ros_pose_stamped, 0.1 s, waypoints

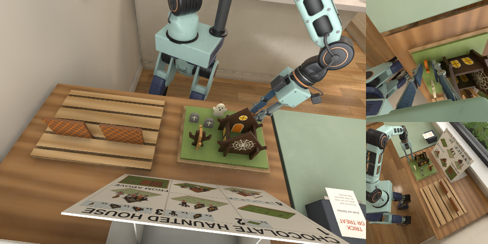R 283 418 41, 12 -32 -94, 94 35 0, 30. Camera 772 340 545, -54 -21 -81, -45 89 7
pose: {position: {x: 0.2829, y: 0.4181, z: 0.0408}, orientation: {x: 0.560, y: 0.811, z: -0.099, w: 0.140}}
gripper: {position: 0.0296}

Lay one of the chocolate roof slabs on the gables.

pose: {position: {x: 0.2828, y: 0.4181, z: 0.0528}, orientation: {x: 0.561, y: 0.811, z: -0.094, w: 0.140}}
